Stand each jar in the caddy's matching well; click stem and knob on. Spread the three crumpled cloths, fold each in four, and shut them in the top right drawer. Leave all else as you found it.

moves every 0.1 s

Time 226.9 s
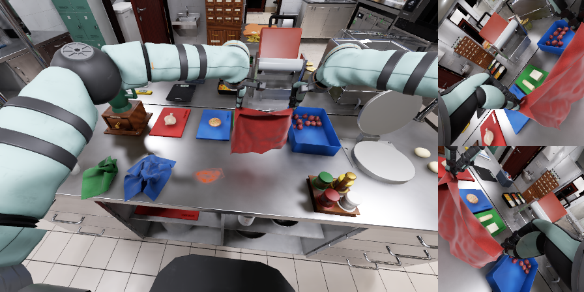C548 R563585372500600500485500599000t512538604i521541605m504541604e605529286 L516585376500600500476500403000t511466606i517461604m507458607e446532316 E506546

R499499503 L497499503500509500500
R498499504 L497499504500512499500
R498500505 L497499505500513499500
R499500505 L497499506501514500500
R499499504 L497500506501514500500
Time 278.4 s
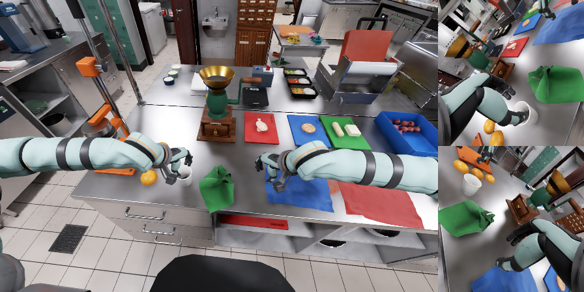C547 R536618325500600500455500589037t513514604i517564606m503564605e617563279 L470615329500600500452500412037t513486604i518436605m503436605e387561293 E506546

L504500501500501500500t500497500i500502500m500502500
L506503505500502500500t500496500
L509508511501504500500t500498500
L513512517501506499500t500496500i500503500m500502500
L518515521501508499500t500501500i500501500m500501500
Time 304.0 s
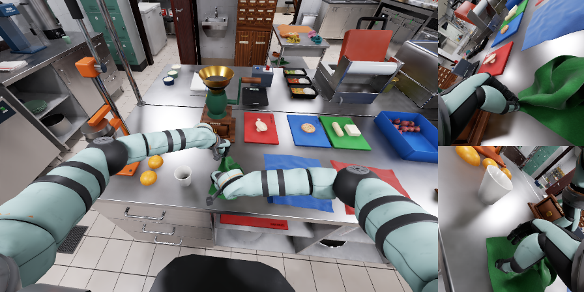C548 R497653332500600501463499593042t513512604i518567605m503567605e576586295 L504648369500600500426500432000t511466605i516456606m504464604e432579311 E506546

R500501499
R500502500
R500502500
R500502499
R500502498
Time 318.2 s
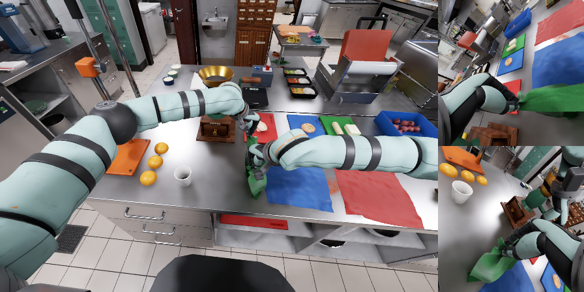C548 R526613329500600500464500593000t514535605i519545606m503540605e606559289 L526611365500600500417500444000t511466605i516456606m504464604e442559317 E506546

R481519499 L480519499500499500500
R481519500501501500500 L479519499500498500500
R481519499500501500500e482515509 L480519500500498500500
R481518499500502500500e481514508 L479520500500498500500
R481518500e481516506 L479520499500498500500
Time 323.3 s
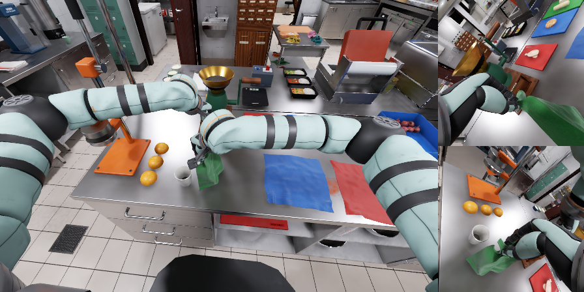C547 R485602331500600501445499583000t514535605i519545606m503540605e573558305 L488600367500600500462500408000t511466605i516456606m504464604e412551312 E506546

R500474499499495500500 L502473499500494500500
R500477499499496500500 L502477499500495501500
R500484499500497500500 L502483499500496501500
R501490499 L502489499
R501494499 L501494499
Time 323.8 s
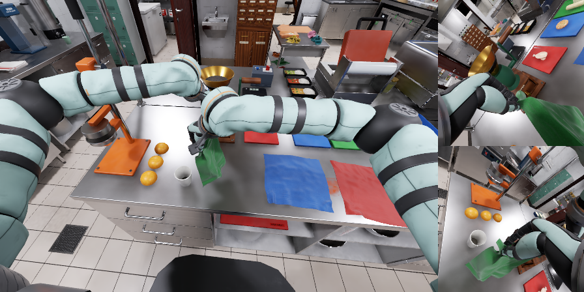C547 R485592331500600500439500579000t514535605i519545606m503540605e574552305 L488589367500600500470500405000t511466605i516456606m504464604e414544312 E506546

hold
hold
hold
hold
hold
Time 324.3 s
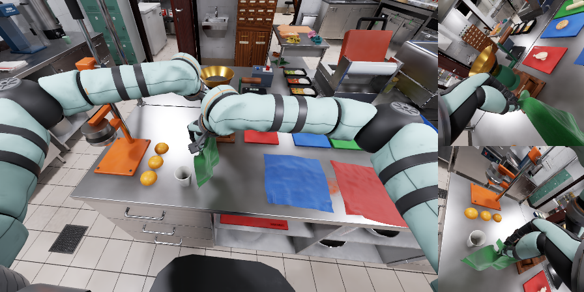C547 R485592331500600500439500579000t514535605i519545606m503540605e574551305 L488589367500600500469500405000t511466605i516456606m504464604e414544312 E506546

R502499498
hold
hold
hold
hold
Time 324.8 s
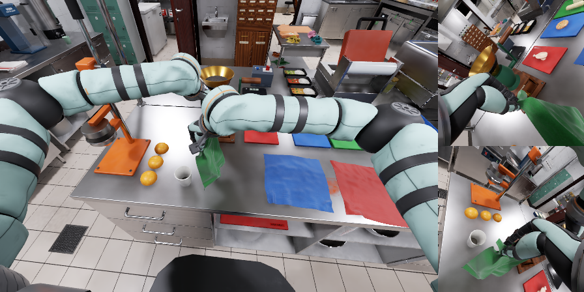C547 R485592331500600500439500580000t514535605i519545606m503540605e574551305 L488589367499600500469500405000t511466605i516456606m504464604e414544312 E506546

hold
hold
hold
hold
hold
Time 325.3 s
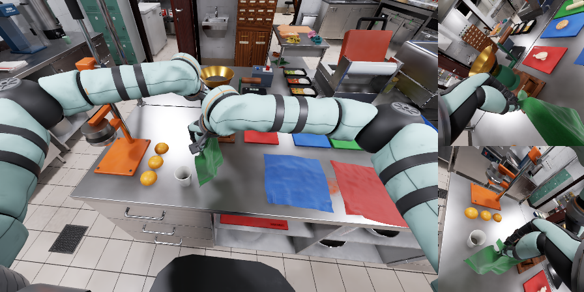C547 R485592331500600500439500580000t514535605i519545606m503540605e574551305 L488589367500600500469500405000t511466605i516456606m504464604e414544312 E506546

hold
hold
R500501499 L500501499
R500504499 L500504499
R499510499 L499510499
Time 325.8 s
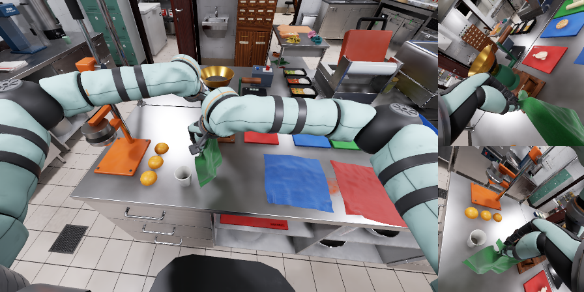C547 R485592331500600500439500579000t514535605i519545606m503540605e574552305 L488590367499600500469500405000t511466605i516456606m504464604e414545312 E506546

R497515499 L498516498
R497519499 L498520498500500499500
R498522499 L499522499
R503522499 L504522498
R508521498 L510521498
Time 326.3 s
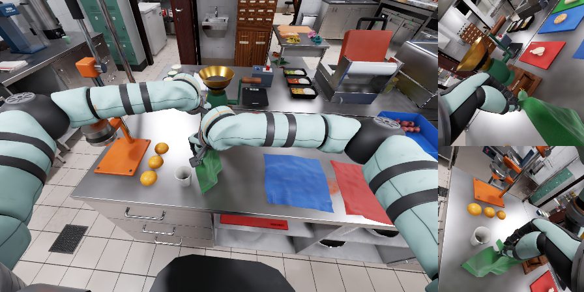C547 R484603331500600500439500580000t514535605i519545606m503540605e573560304 L487601367500600500469500405000t511466605i516456606m504464604e413551312 E506546

R513519497500499500500 L515520498
R517517498 L517518497
R518517498 L518517497500501500500
R517517497 L518517497
R516517497500499500500 L518517497501501500500
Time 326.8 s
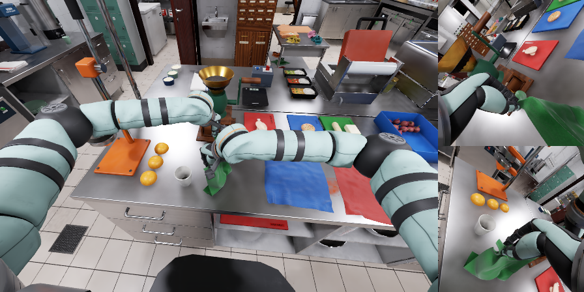C547 R492615331500600500439500579000t514535605i519545606m503540605e580567301 L496613366500600499469499405000t511466605i516456606m504464604e421559314 E506546

R516517498 L517517497
R516517498 L517517497
R517517498 L517517497500501500500
R517517497 L517517498
R516517497 L517517498
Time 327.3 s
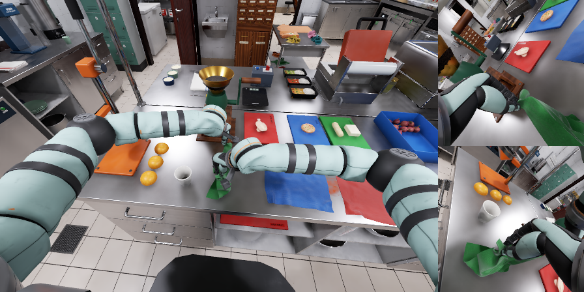C547 R501625330500600500438500578000t514535605i519545606m503540605e588573296 L506623366500600499467499406000t511466605i516456606m504464604e430566315 E506546

R515517497500499500500 L517517497
R516517498 L516518497501501499500e518509500
R516517498 L516517498e518510499
R516517498501499500500 L517517498500501500500e520512498
R516517497 L517517497e521512497
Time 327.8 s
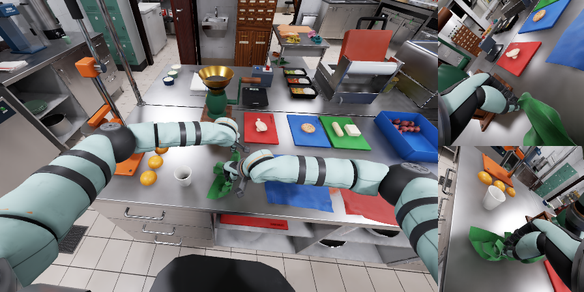C548 R510635330500600500437500578000t514535605i519545606m503540605e595578291 L515634365500600500466500406000t511466605i516456606m504464604e440571315 E506546

R517516497 L517516497
R518514498500499500500 L519514497501501500500
R519514498 L519514497
R520512497500498500500 L520512497500502499500
R521509497 L521510497
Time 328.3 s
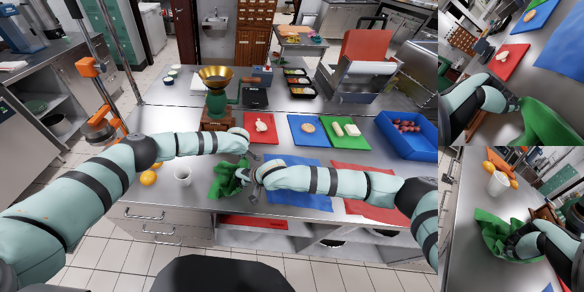C548 R520644329500600500435500576000t514535605i519545606m503540605e602581284 L526642364500600499464500407000t511466605i516456606m504464604e452577312 E506546

R522508498500498500500 L522509497501501500500
R521508497500497500500 L522509497501502500500
R516510497i498489495 L517511497
R511512498 L510512497
R506509498500500499500 L504509498
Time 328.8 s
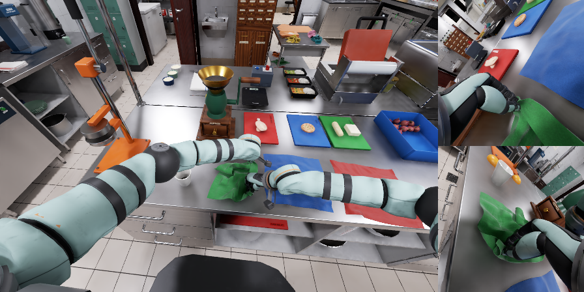C547 R530650328499600500433499574000t513535605i518545606m503540605e608581279 L536649363500600500462500408000t511466605i516456606m504464604e464580307 E506546

R501505499 L501506498
R499502499
hold
L499498499
hold
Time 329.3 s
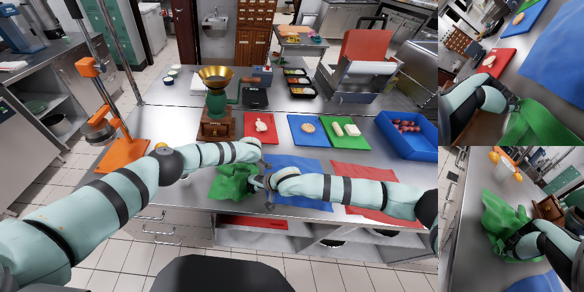C548 R531652328500600500433500574000t513535605i517545605m503540605e608581279 L536651363500600500462500408000t511466605i516456606m504464604e466581306 E506546

hold
hold
L498498499
R497498500 L497498499
hold
hold
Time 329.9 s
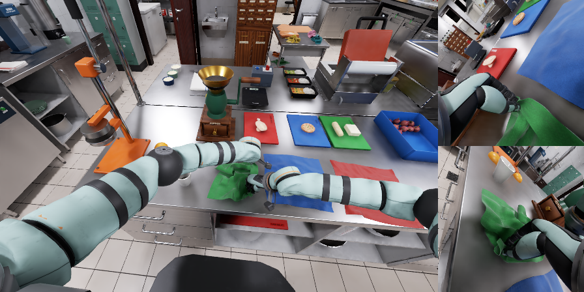C547 R531651328500600500433500574000t513535605i517545605m503540605e608581279 L536651363500600500462500408000t511466605i516456606m504464604e466581306 E506546

hold
Rt501515494i500491496m501496498 Lt503483493i501513495m500501499
Rt500502498i500502499m500507500 Lt502497497i502500499m499490501
Rt500484500i500515500m500521500 Lt501514499i501484500m499474503
Rt499477500i500520500m500524500 Lt500521500i500477500m500473503
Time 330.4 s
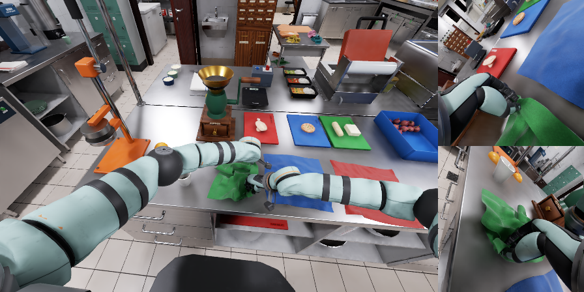C547 R531651328500600500433500574011t513529604i518553605m502552605e608581279 L536651363500600500462500408010t513471604i518449606m503448606e466581306 E506546

Rt499477500i500518500m501521500 Lt500522500i500479499m500480500
Rt500487500i500509500m501511500 Lt500513500i500489499m500490498
Rm501504500 Lt500505500
Rt500499500
Lm500499500
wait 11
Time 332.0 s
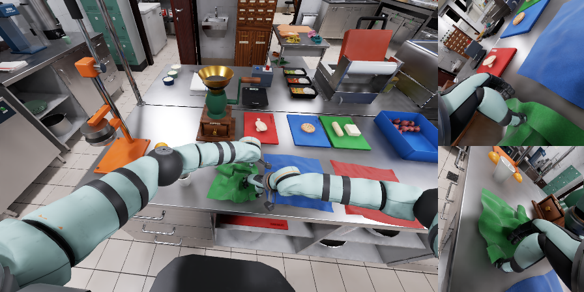C547 R531651328500600500433500574042t513512605i518567606m504567605e608581279 L536651363500600500462500408042t513488605i518433605m503433605e466581306 E506546

R499497499 L498495498
R499495499e500494503 L498489498
R499491499 L498480499
R500487498 L496473499e490485510
R500485498 L490469499500501500500
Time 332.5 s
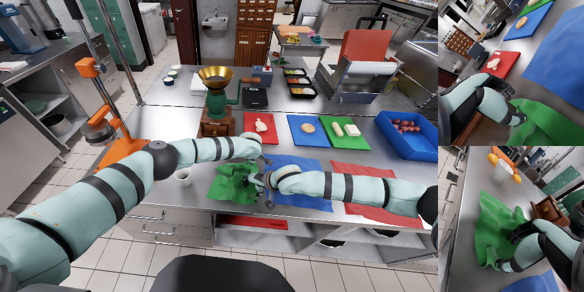C547 R531649328500600501433500574042t513512605i518566606m504567605e609579280 L536644363500600500462500408042t513488605i518433605m503433605e462578309 E506546

R500483498 L482469499499503501500
R500482498 L473475500499504500500
R501482498 L466482500500504500500
R502482498499501500500 L462486500500504500500
R505483497499502500500 L461488500499505500500
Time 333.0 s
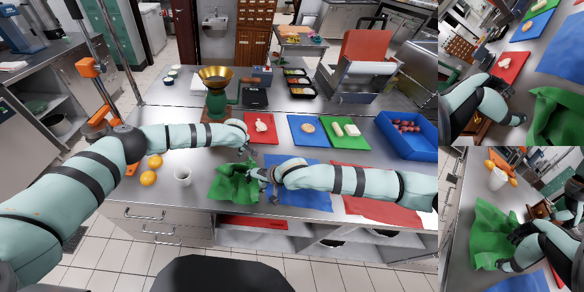C547 R532640327500600500433500574042t513512605i518566606m504567605e611573280 L521632363500600500456500410042t513488605i518433605m503433605e443572315 E506546

R506484496500503500500 L462489501499505500500e462491501
R507485496500504500500 L462489501500505500500e464489500
R508485496500504500500 L462489500500504500500
R509485496500504500500 L462489500500504500500
R509486496500504500500 L463489501499505500500
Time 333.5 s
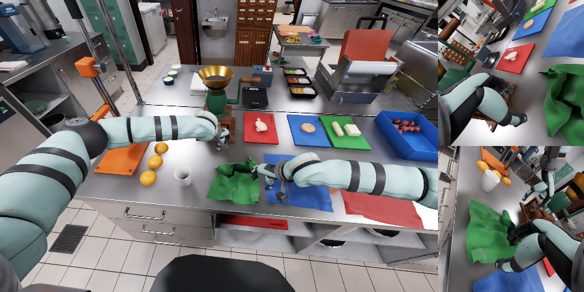C548 R537632325500600500438500579042t513512605i518566606m504567605e616568277 L501627364500600501448501414042t513488605i518433605m503433605e422566314 E506546

R509486496500504500500 L463489501499505500500
R509486496500504500500 L462489501500504501500
R508486496500504500500 L463489500500504501500
R508487496500503500500 L467490500499504500500
R507489496500503500500 L472491500499504500500
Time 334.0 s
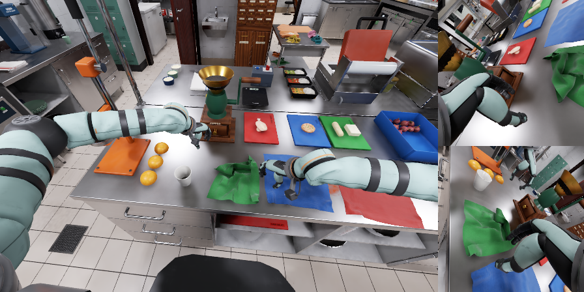C547 R542625324499600500444500583042t513512605i518566606m504567605e620563273 L481622365500600500441500419042t513488605i518433605m503433605e406560308 E506546

R505492497 L480493500
R503494498500501500500 L488496500500501500500
L494497500
hold
hold
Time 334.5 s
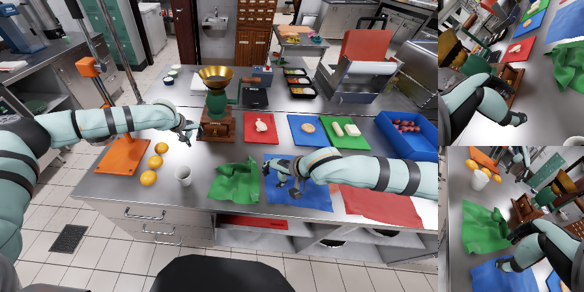C547 R543623323499600500446500584042t513512605i518566606m504567605e621561272 L475620365500600500439500421042t513488605i518433605m503433605e401559306 E506546

hold
hold
L500499498
R501499499 L501499498
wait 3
R500501499 L500501499
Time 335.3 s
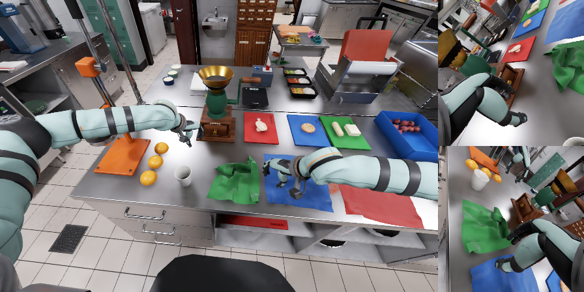C547 R544623323499600500446500584042t513512605i518566606m504567605e621561272 L475620365500600500439500421042t513488605i518433605m503433605e401559306 E506546

R499508499e500516500 L500509499e500515501
R499516499e501530499 L500518499e499530501
R500523499e501537499 L500524499e498537501
R500524499e501536499 L500523500e498536501
R500522499e501534500 L500521499e498534501
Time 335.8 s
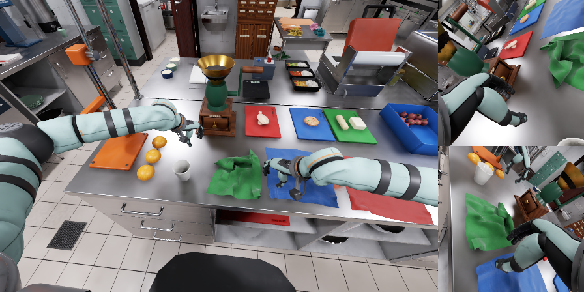C549 R543624321500600500446500584042t513512605i518566606m504567605e622566269 L475621362500600499439499421042t513488605i518433605m503433605e400564303 E506546

R500515499e502529501 L499515499e497529501
R500507498e501520500 L499507498e498521501
R500500498e500509500 L500499498e500510500
Re498502500
hold
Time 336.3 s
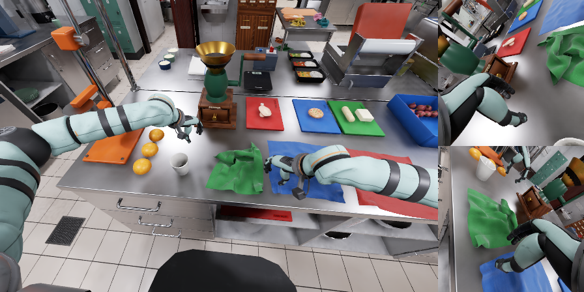C550 R543621318500600500446500584042t513512605i518566606m504567605e622568265 L475618360500600500439500421042t513488605i518433605m503433605e399566300 E506546

hold
hold
R499499503500499500500t500505500i500495500m500495500 L501500499500499500500t500498500i500501500
R498499508500497500500 L503500498500498500500t500494499i500504500m500502500
R497499516500494500500t500505500i500495500m500495500 L507501496500496500500t500498500i500502500
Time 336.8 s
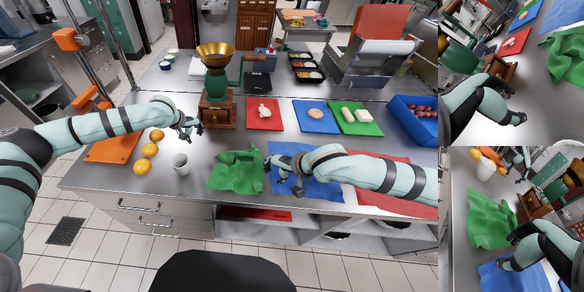C550 R543621320499600500444500583036t513515605i518563606m504563605e622568267 L475619360500600500440500420040t513486605i518434605m503434605e400566301 E506546

R496500523500492500500t500505499i500497499m500499499 L510502494500493500500t500496500i500503500
R495500528500489500500t500501500i500499500m500499500 L512503493500491500500t500491498i500506499m500504499
R494499532501488500500t500504500i500497500m500498500 L513504493500491500500t500501500i500501500m500501500
R494499534501488500500t501509499i500493499m500496500 L514504493501490500500t500503500
R494500534501487500500t500499500i500501500m500499500 L514503492501490500500
